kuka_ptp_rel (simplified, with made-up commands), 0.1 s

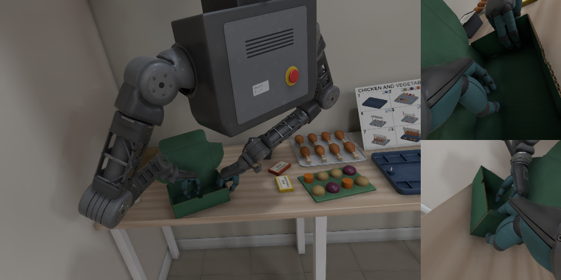R joints 11 43 -85 114 -24 -35 55, 225 -6 20, 12 15 -98, 61 77 19, 6, tips 16 46 120, 24 64 125, 7 70 128, -10 42 54. L joints 5 39 -45 102 61 -52 -55, 334 109 18, 0 0 -100, -9 100 0, 24, tips 15 -27 124, 23 -66 125, 6 -66 125, -10 -40 66. Torso joints 626. Base. Camera -523 441 680, 79 -44 -42, -55 -82 -18

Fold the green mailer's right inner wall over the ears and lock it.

R: PTP_REL {A1 0.34, A2 -0.28, A3 -0.22, A4 -0.16, A5 1.01, A6 -0.73, A7 -0.42}
R: GRIP(0.0)
R: SET_middle({middle_x 0.0, middle_y -1.2, middle_z -0.4})
L: GRIP(24.4)
